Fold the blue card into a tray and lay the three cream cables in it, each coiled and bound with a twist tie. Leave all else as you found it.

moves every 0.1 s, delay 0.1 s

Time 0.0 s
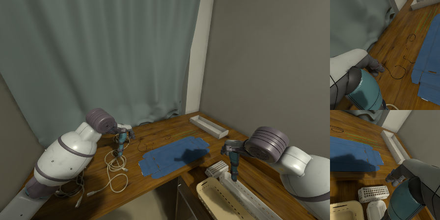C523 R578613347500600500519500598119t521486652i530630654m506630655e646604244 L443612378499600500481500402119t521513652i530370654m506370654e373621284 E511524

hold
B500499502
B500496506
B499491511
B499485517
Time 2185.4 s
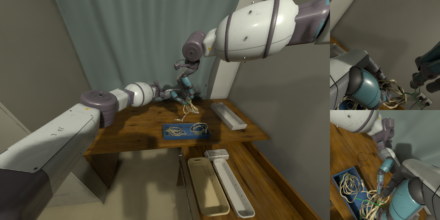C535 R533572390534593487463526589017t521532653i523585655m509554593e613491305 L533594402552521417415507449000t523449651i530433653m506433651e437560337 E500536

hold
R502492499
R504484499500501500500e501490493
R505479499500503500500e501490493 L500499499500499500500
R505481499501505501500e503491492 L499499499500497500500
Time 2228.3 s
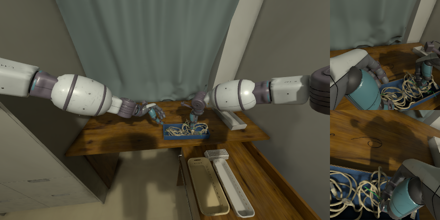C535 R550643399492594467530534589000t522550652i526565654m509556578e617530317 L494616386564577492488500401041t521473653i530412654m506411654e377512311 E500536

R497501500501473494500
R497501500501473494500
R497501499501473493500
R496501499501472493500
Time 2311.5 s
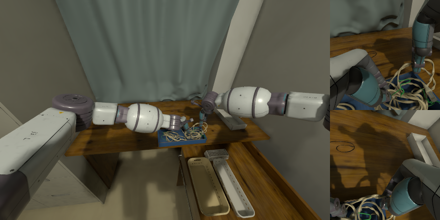C535 R568642404487597478548526584000t522555652i524573654m509555581e631544308 L542651396550587500501500400000t522452654i524431656m509446593e415561333 E500536

Lt501485495i503516495
Lm500500496
Lm500500496
Li501516495m500500496
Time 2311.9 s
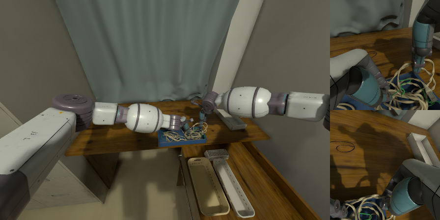C535 R568642404487597478548526584000t522555652i524573654m509555581e631544308 L542651396550587500501500400000t523452654i526432656m509447590e415561333 E500536

Lm500500496
Lm500500496
Lt501482495m500500496
Lm500500496
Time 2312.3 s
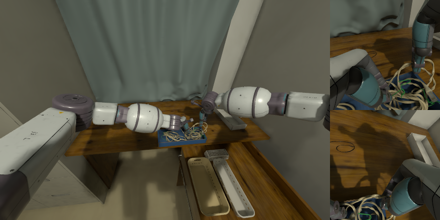C535 R568642404487597478548526584000t522555652i524573654m509555581e631544308 L542651396550587500501500400000t522454654i525434655m509446585e415561333 E500536

Lm500499497
Li503516495m500499498
Lm500498498
hold
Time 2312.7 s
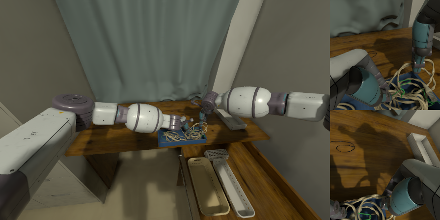C535 R568642404487597478548526584000t522555652i524573654m509555581e631544308 L542651396550587500501500400000t522453655i525433656m509446580e415561333 E500536

hold
hold
R498500498 L497499500
R495500497 L493498499
R494500496 L491497499e493494499
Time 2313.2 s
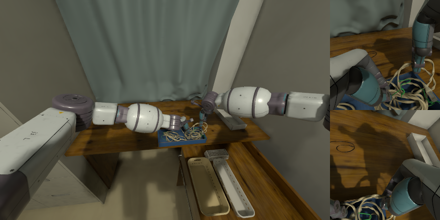C535 R568642404487597478548526584000t522555652i524573654m509555581e631544308 L542651396550587500501500400000t523452655i525433656m509444579e415561333 E500536

R493500496 L491497499
R494500496 L492498499
R494501496 L492499499
R494501496 L492499500
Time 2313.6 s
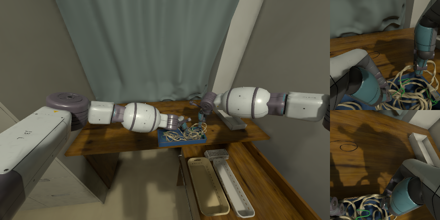C535 R565642402487597478548525584000t522555652i524573654m509555581e631544308 L539650396550587501501500400000t523452655i526433656m509444579e412559332 E500536

R494501496 L492499500
R493501495 L492500499
R493501495 L493501498
R493500495 L493502499
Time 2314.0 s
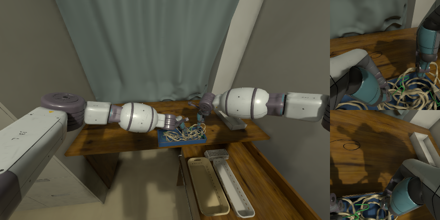C535 R563643400487597478548526584000t522555652i524573654m509555581e630544308 L535650395550587501501500400000t523453655i526433656m509444579e409559331 E500536

R493500496 L493502499
R493501496 L492502500e495497498
R492501496 L492502499
R492501495 L492502500
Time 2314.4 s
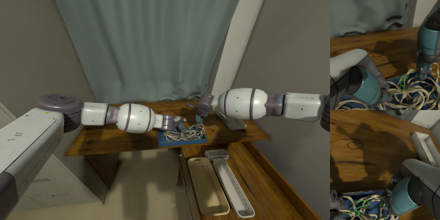C535 R560643398487597478548525584000t522555652i524573654m509555581e629544309 L532651395550587500501500400000t523453655i526433656m509444579e406559330 E500536

R493502495 L493503499
R496501497
hold
L500500500
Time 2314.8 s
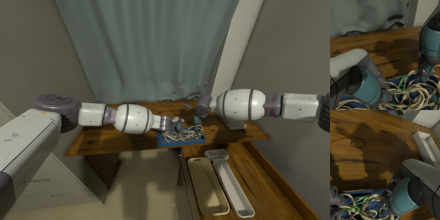C535 R557644397487597478548525584000t522555652i524573654m509555581e629545310 L530651395550587501501500400000t523453655i526433656m509444579e404559329 E500536

hold
hold
hold
R496504499
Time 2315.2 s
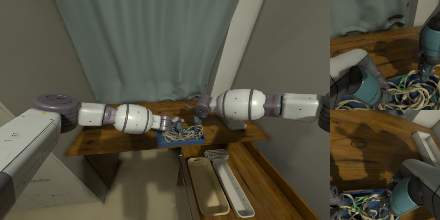C535 R557644397487597478548526584000t522555652i524573654m509555581e629545310 L530651395550587500501500400000t523453655i526433656m509444579e404559329 E500536

R493508498
R493510498 L500501500
R496510499 L500502499
R499510499 L500502499
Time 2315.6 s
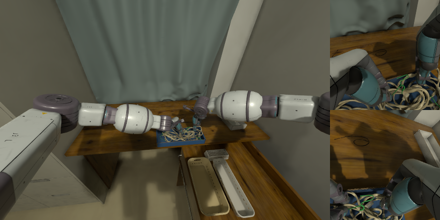C535 R555647396487597478548526584000t522555652i524573654m509555581e628546311 L530652395550587500501500400000t523453655i526433656m509444579e404559329 E500536

R500510499 L500503499
R501509500e498501502 L500502499
R501509500 L500503498
R501509500t500503499 L500503499
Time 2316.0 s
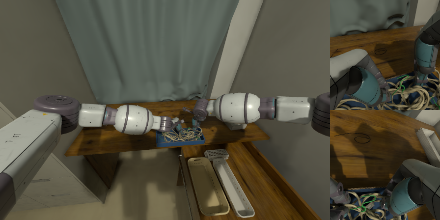C535 R555650396487597478548526584000t522555652i524572654m509555581e627547311 L530652395550587500501500400000t523453655i526433656m509444579e404560329 E500536

R501511501t500505499i500497499m500500499 L500503500
R501509501t500506498i500497499
Rt501507498i501496499m500501498
Rt501508497i501495498
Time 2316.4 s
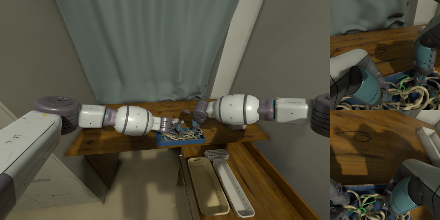C535 R555653396488597479548525584000t522555652i524571654m509555580e627548312 L530653394550587500501500400000t523452655i526433656m509444579e404561329 E500536

R500503501t501509497i501494498
hold
hold
hold
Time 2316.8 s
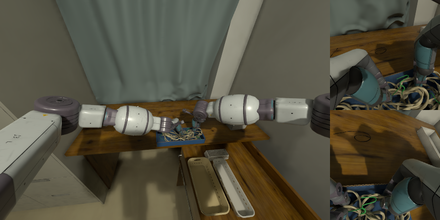C535 R555653396488597479548525584000t522556652i524571654m509556579e627548312 L530653394550587500501500400000t523452655i526433656m509444579e404561329 E500536

hold
hold
hold
R500503500t501506498i501495499 Lt500486495i501514495m500500501
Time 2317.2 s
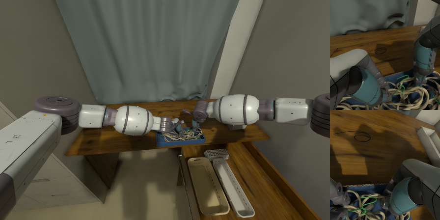C535 R555653396487597479548525584000t522556652i524571654m509556579e627548312 L530653394550587500501500400000t523452655i526433656m509444579e404561329 E500536

R500503499t500494500i500502500m499500502 Lt499498498i499501499m500501506
R499502498t500481501i499510501m499499507 Lt499512499i497485501m500499509
Rt499477501i498513501m499499508 Lt500517499i498480500m500501512
R500500499t500480501i498514501m500499507 L500500500t500518499i498482498m500501509
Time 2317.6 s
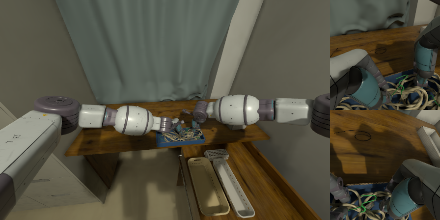C535 R555653395487597478548525584000t522546653i524575654m508555583e627548311 L530653394550587500501500400001t522457653i524426656m509444585e404561329 E500536

R500500498t500486500m500500504 Lt500511500i499491498m500500503
R500499498t500491500i499503500m500500504 Lt500506500i499494499m500500502
R499500498i500500501m500500505 Lt500504500i499495500
R499500498i500499500m500500506
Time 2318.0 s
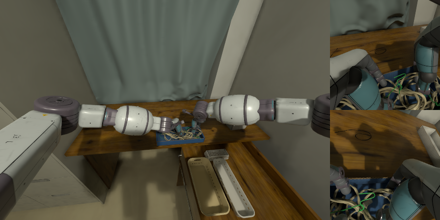C535 R555653395487597478548525584021t522528653i523586655m508555590e627548311 L530653394550587501501500400019t521470653i523416654m509445592e404561329 E500536

R499500498t499499500m500500506 Lt500499500
R500500498t499500500 Lt500493500i500502500m500500499
R500500498t499501500 Lt501488498i501507499m500501496
R500500498t500502500 Lt501488498i501509499
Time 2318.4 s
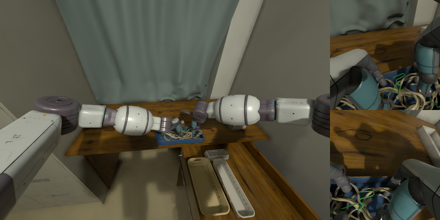C535 R554653394487597478548526584022t521527653i523585655m508554596e627548311 L530653394550587501501500400016t521467653i523416654m509445592e404561329 E500536

R499499498t500503500 L500500500t501493499i501506499m500500496
R499494498i500499500 L500495500t500501501i500499501m500500496
R499489498t501503500m500500499 L500489499t499504501i499496501m500500496e499490501
R499486499m500499498 L500486499i499497501m500500496e499487501
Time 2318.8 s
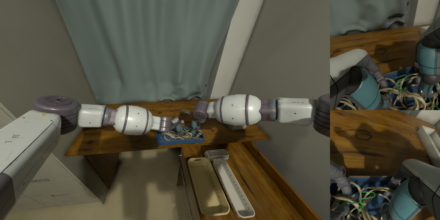C535 R554652393487597478548526584019t521530653i523585655m508554596e628548310 L529653394550587500501500400004t522459651i524423653m509446588e404561329 E500536

R499487499t500501500 L500486499t500501501
R499487500m500500498 L499487500t499506501i499496501m500500507
R500486500 L499486501t499507501i499495501
R500486500 L497487501t500506501
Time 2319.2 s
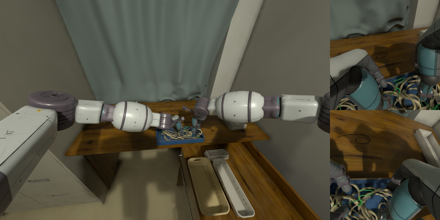C535 R554645393487597478548525584017t521532653i523584655m509554594e629545310 L529646394550587501501500400012t521464653i523418654m509446588e403556329 E500536

R500486500 L494487501t500503500m499500503
R500486501 L490486501m499500502e492486498
R500486502 L487486502e490484497
R500486502 L485486503
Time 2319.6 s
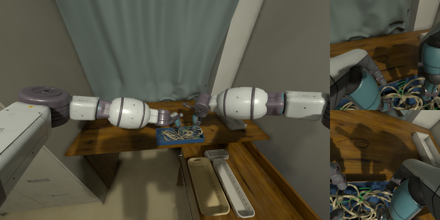C535 R554640393487597478548525584017t521532653i523584655m509554593e629542309 L527641394550587501501500400018t521469653i522415655m508446593e400552328 E500536

R500486503 L483486504
R501486504 L479487505
R501486504 L477487506e484485492
R500485504 L476487506e484484492
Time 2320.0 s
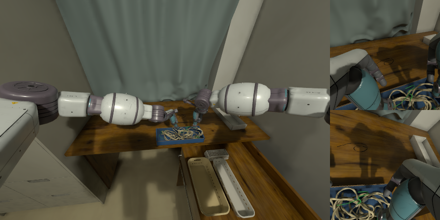C535 R554634394487597478548526584017t521532653i523584655m509554593e630540309 L520635396550587501501500400018t521469653i522414655m508446593e394547326 E500536

R500485503e499490500 L478487505e485485492
R501492502 L486493502
hold
R500501500
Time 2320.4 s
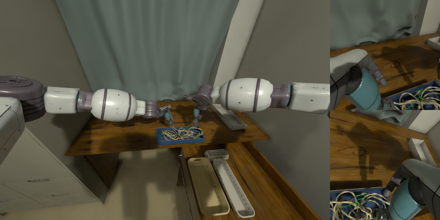C535 R554628396487597478548525584017t521532653i523584655m509554593e630537309 L511630398550587501501500400018t521469653i522414655m508446593e389541323 E500536

hold
hold
hold
R488501499 L486502500
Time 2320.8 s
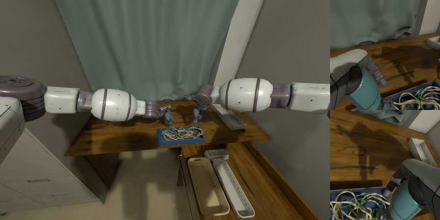C535 R554629395487597478548526584017t521532653i523584655m509554593e629537308 L511630398550587500501500400018t521469653i522414655m508446593e388541323 E500536

R476503498 L473506499
R468504498 L464508500e476501485
R468504499 L464508500e478499486
R470503499 L466506500e478498485
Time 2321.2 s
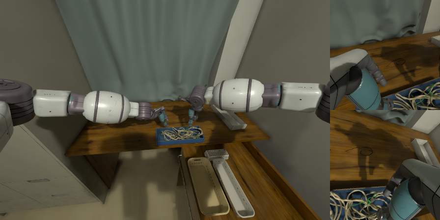C535 R546630395487597478548526584017t521532653i523584655m509554593e625537312 L502632398550587500501500400018t521469653i522414655m508446593e382542319 E500536

R471505497 L468508498e479500485
R471503498 L468506499e480498485
R471504498 L467507499e481498485
R470505498 L466508499e481499485
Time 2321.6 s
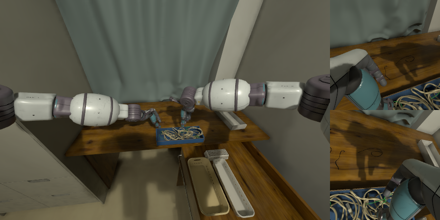C535 R534631395487597478548526584017t521532653i523584655m509554593e617538318 L488635397550587501501500400018t521469653i522414655m508446593e373542313 E500536

R471502499 L468506500e483498486
R482502499 L480505499e490499491
Le497499497
L501499500
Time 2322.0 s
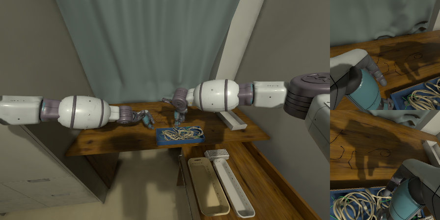C535 R523632394488597478548526584017t521532653i523584655m509554593e610539322 L477638397550587500501500400018t521469653i522414655m508446593e367541308 E500536

hold
hold
hold
R498500500
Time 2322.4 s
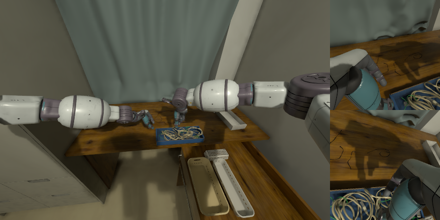C535 R523633394487597478548526584017t521532653i523584655m509554593e609539322 L476638397550587500501500400018t521469653i522414655m508446593e366541308 E500536

L499500500
hold
hold
R500500500
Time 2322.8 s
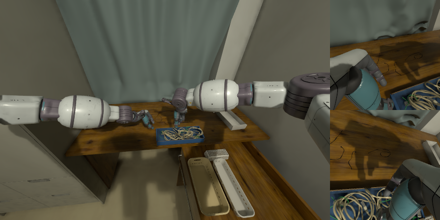C535 R523633394487597478548526584017t521532653i523584655m509554593e610539323 L476638397550587500501500400018t521469653i522414655m508446593e367541308 E500536

hold
R494501497t500496500i499504500 L496500502
R485505491 L489500505
R478508486 L483500506
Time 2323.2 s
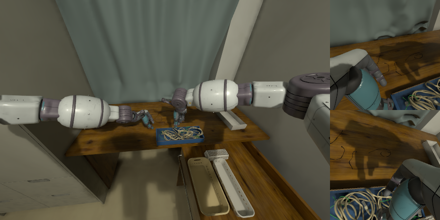C535 R521633393487597478548526584020t521530653i523586655m509554593e609539323 L475638398550587500501500400018t521469653i522414655m508446593e366541308 E500536

R475508485 L481500507
R477508486 L483499507
R481509488 L486500505
R486511491 L489500504e498494498
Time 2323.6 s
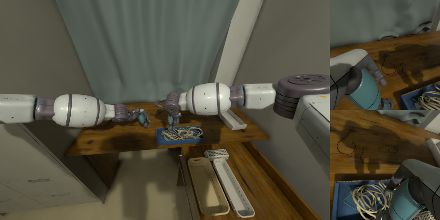C535 R512636387487597478548525584023t521528653i522588655m509554593e604541326 L468638400550587500501500400018t521469653i522414655m508446593e365539306 E500536

R489513493 L492500503e499494499
R493514495 L495500503e500496500
R496515498 Le500498500
R499515500 L499500500
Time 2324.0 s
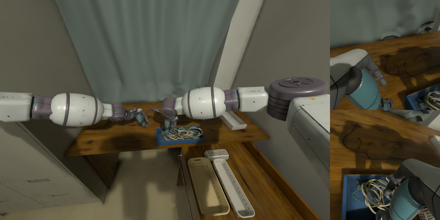C535 R507641384487597478548526584023t521528653i522588655m509554593e601544327 L465638401550587500501500400018t521469653i522414655m508446593e364537305 E500536

R500516500
R500516500 L500500500
R500516499e496506501
R500512500
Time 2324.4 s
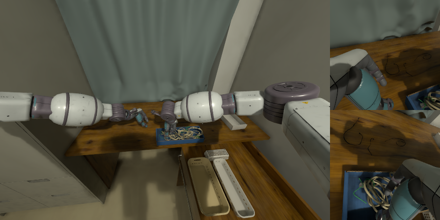C535 R507648384487597478548526584023t521528653i522588655m509554593e599548328 L465637401550587500501500400018t521469653i522414655m508446593e364536305 E500536

R500506500
hold
hold
R500499500
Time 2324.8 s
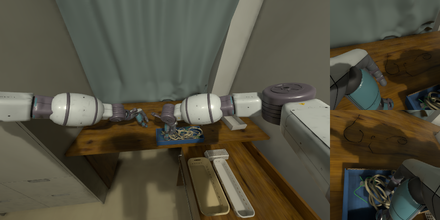C535 R507651384487597478548526584023t521528653i522588655m509554593e599549328 L465638402550587500501500400018t521469653i522414655m508446593e365537305 E500536

hold
hold
R501500500 L501501499
hold
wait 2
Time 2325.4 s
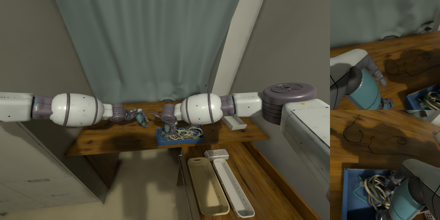C535 R507651384487597478548526584023t521528653i522588655m509554593e599549328 L465638401550587500501500400018t521469653i522414655m508446593e364537305 E500536

Rt500504500i500497500
Rt500506500i500495500
hold
Rt500504500i500495500
Rt500504500i500495500
